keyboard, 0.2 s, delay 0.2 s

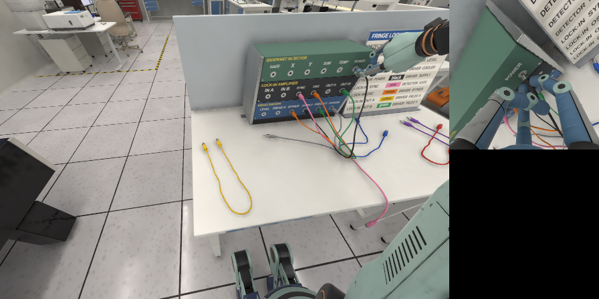R 457 194 533, -10 62 78, 27 77 -58, 22, tips 0 29 108, 10 13 147, -10 5 146. Base. Head -9 49. Camera 1276, 0 75 66, 100 0 0

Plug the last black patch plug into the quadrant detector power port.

> d1 k1 j7 x15
